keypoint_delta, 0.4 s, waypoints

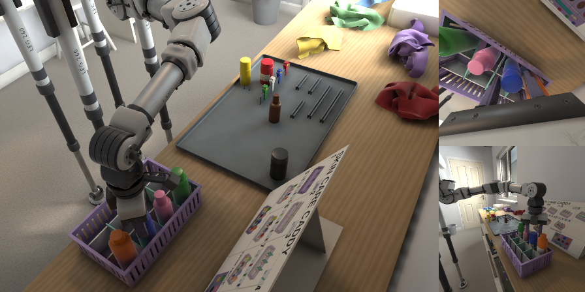R -196 662 415, 0 100 0, 21 0 -98, 49. Base. Camera 1554, -3 73 69, 100 5 0

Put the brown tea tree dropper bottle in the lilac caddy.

R501480500499499499499499499 B500500500
